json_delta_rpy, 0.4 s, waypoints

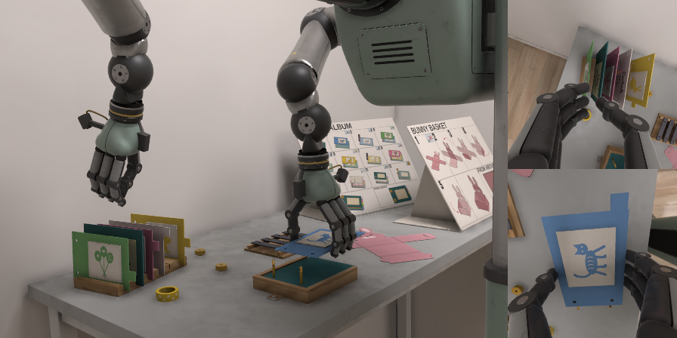R 305 -57 78, 0 -6 -100, -100 5 0, 97, tips 0 -61 145, 23 53 146, 0 53 146, -23 53 146. L 575 210 199, 33 -3 -94, 22 -97 11, 9, tips 0 14 145, 23 -13 147, 0 -13 147, -23 -13 147. Base. Camera -289 830 376, 64 -76 -14, -77 -64 -4

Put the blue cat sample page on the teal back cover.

{"right": {"position": {"x": -0.2, "y": 0.2, "z": -0.1}, "rotation": {"roll": -0.1, "pitch": 0.0, "yaw": 0.2}, "grip": 0.65, "thumb": {"thumb_x": 0.0, "thumb_y": 11.7, "thumb_z": 0.8}, "index": {"index_x": 0.0, "index_y": -5.6, "index_z": 0.5}, "middle": {"middle_x": 0.0, "middle_y": -5.2, "middle_z": 0.7}, "ring": {"ring_x": 0.0, "ring_y": -5.2, "ring_z": 0.7}}, "left": {"position": {"x": 2.7, "y": 3.3, "z": -2.9}, "rotation": {"roll": 3.1, "pitch": -2.6, "yaw": -4.9}, "thumb": {"thumb_x": 0.0, "thumb_y": 0.5, "thumb_z": 0.0}, "index": {"index_x": 0.0, "index_y": 0.7, "index_z": 0.1}, "middle": {"middle_x": 0.0, "middle_y": 0.7, "middle_z": 0.1}, "ring": {"ring_x": 0.0, "ring_y": 0.7, "ring_z": 0.0}}, "base": {"forward": 0.1, "left": 0.0, "turn_left": 0.0}}
